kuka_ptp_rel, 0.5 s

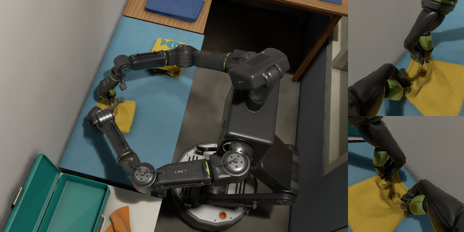R joints 62 17 -51 68 56 -74 14, 608 -64 820, -20 10 -97, 89 44 -14, 0, tips 15 39 126, 22 53 126, 3 54 126, -12 47 122, -28 49 109. L joints 81 22 -88 69 80 -54 24, 605 40 822, -18 -10 -98, -88 46 12, 0, tips 15 -39 125, 21 -52 126, 5 -51 125, -12 -47 122, -28 -49 109. Torso joints 340. Base. Camera 238 673 2234, 4 -46 -89, -97 -22 7

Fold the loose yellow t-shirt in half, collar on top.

R: PTP_REL {A1 -2.31, A2 2.61, A3 -0.22, A4 7.35, A5 -2.57, A6 0.59, A7 3.48}
L: PTP_REL {A1 0.07, A2 2.41, A3 -1.01, A4 5.93, A5 -4.97, A6 1.97, A7 5.12}
